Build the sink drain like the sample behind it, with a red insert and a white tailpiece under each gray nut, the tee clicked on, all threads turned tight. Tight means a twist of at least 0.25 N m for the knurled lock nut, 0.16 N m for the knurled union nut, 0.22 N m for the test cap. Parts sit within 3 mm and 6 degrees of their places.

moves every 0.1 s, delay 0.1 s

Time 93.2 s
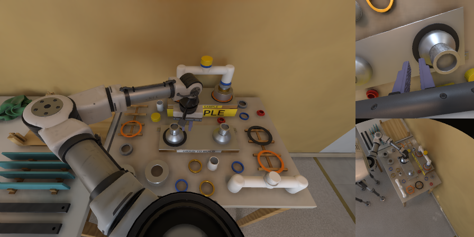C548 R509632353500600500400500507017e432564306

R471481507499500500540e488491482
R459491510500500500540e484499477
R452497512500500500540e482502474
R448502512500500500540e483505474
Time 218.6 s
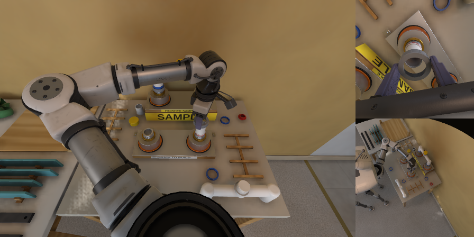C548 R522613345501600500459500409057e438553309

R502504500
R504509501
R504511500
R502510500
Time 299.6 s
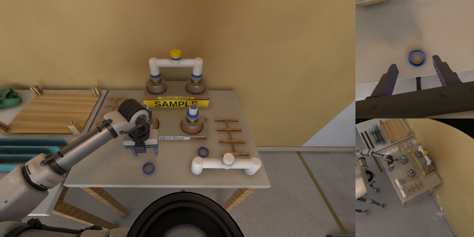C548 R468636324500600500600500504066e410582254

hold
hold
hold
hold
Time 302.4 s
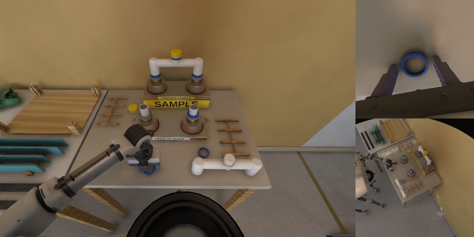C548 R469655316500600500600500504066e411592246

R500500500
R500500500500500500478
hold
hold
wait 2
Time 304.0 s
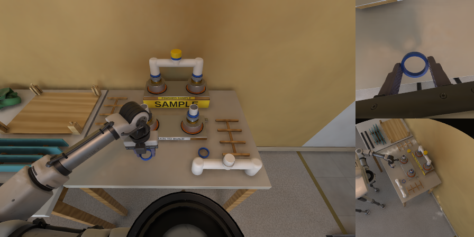C548 R467638327500600500600500504049e411584256

R494464545
R494464545500500500500
R495465545
R494466546e513478536
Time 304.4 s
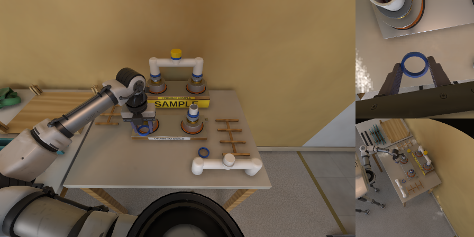C548 R465622346500600500600500504049e413575272

R494469547500500500500e515480536
R494480544e515487533
R495493538e514496529
R497509525e508501516
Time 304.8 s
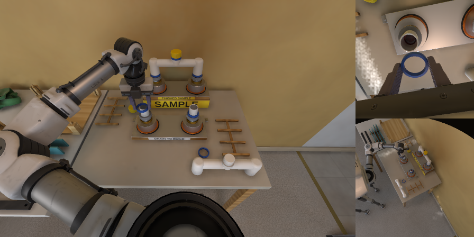C548 R463610364501600499600500504049e419568287

R498518513e503507507
R499517504
R500509501
hold
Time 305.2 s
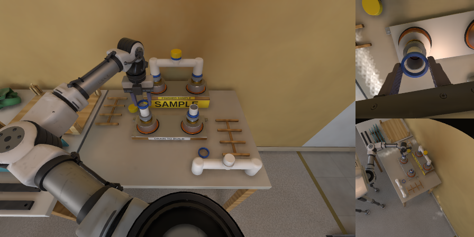C548 R462614372500600500600500504049e421570292

hold
hold
R499501499
R499502499
R500503499
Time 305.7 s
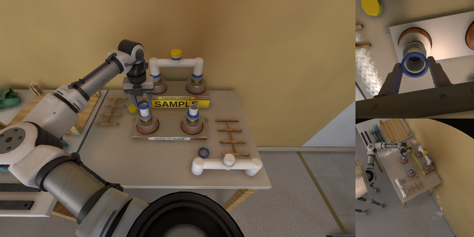C548 R462615371500600500600500504049e421570291

R500503499
R500503500
R500502500
R500502500
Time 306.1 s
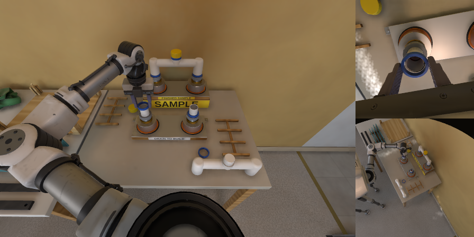C548 R462616371500600500600500504049e421571291

R500502500
hold
hold
hold
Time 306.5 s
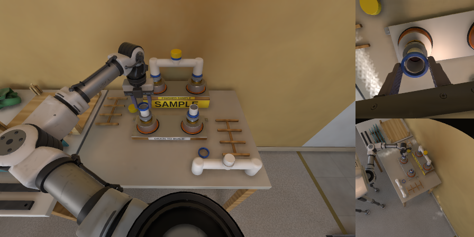C548 R462617371500600500600500504049e421571291

R500506500
R500512500
R500516500
R500515500
R501515500
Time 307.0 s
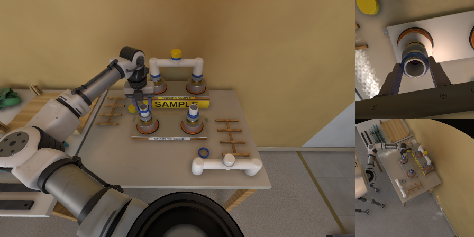C548 R462621371500600500600500504049e421574291

R500514500
R500510500
R500506500500500500511
hold
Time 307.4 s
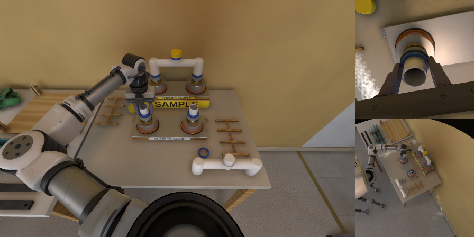C548 R462627371500600500600500504049e420577291

hold
hold
hold
hold
hold
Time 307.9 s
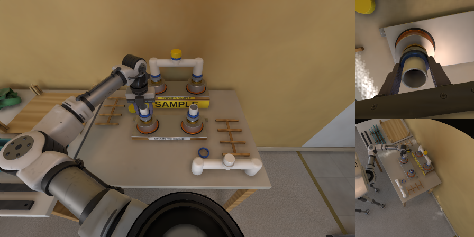C548 R462627371500600500600500504053e420577291

hold
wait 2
R500488500
R500476499500500500496e501484501
R504469497e501480500
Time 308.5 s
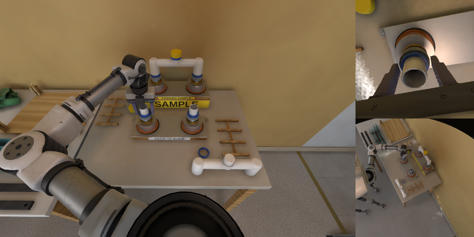C548 R462626371500600500600500504060e421577291

R510471493
R523478485500501500500
R535485477e500492499
R543492471500501500500e500493499
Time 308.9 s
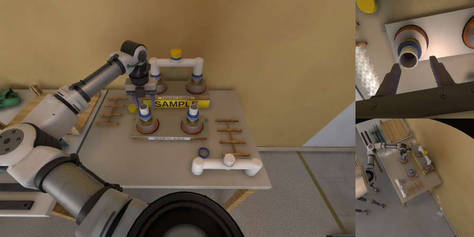C548 R467614368500600500600500504056e421570291

R545496470e502495503
R545499470500501500500e504496506
R545499470e505498509
R545500470e507498512
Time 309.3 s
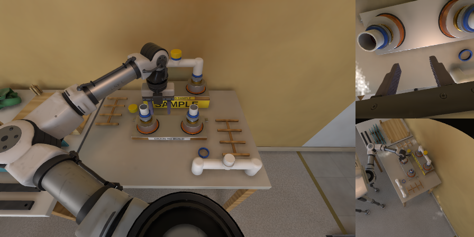C548 R485612356500600500600500503056e422568292

R546500470500501499500e510495515
R546501470e511495517
R545500470500502499500e516494521
R545500470e518492523
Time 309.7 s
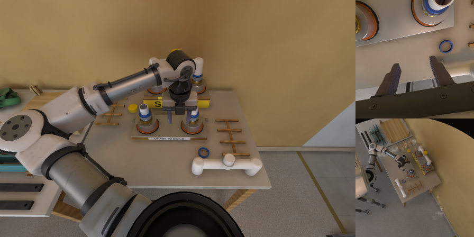C548 R503612343500600501600500502056e425566298

R545500470e521491525
R545501470499501500500e525491528
R545501470e529490530
R546502470500501499500e533490530
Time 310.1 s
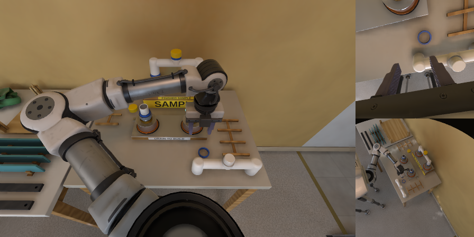C548 R524612329499600500600501500056e437561311

R545505470500501499500e536492530
R542511472e538495529
R537516476e536498526
R524520484
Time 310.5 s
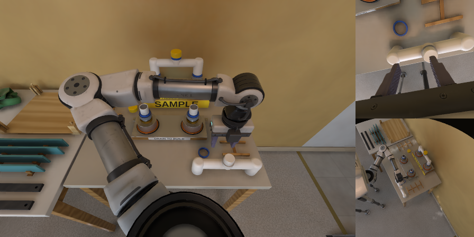C548 R539615318500600500600500499056e449558320

R511520492
R503513498
hold
hold
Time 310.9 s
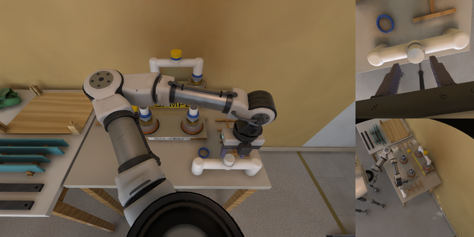C548 R546622314500600500600500499056e456560325

hold
R501508501500501500500
R502516502
R502522502
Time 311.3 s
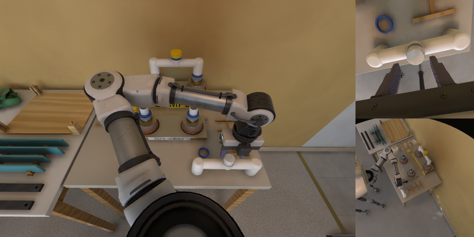C548 R546624314500600500600500498056e456561326

R501523501e501510503
R500520500e501508502
R500515500e500504501
R500509500
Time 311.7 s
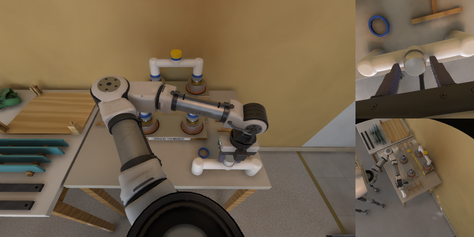C548 R546633315500600500600500498056e457565327

R500505500
hold
hold
R500499500500501500473
hold
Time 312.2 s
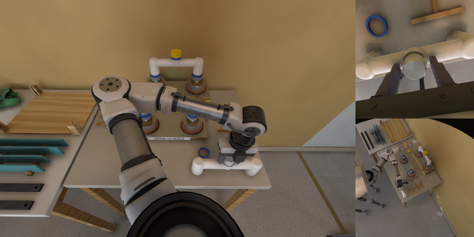C548 R547635314500600500600500498056e457566327

hold
hold
hold
hold
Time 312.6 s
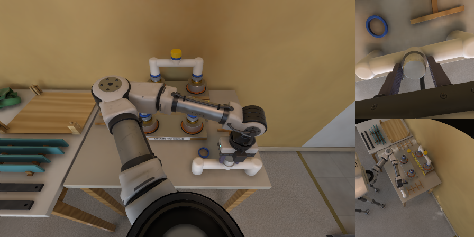C548 R547634314500600500600500497041e457566327

hold
hold
R500500500500500500491
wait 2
R499489501
R496477504
R487469512
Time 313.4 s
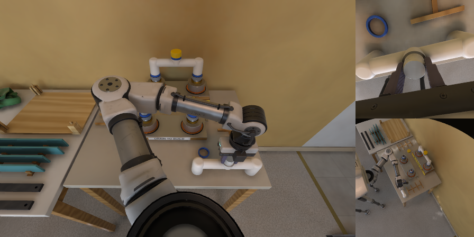C548 R546633314500600500600500497037e457565327

R478466521
R470467528e468488476
R467470531
R465473533
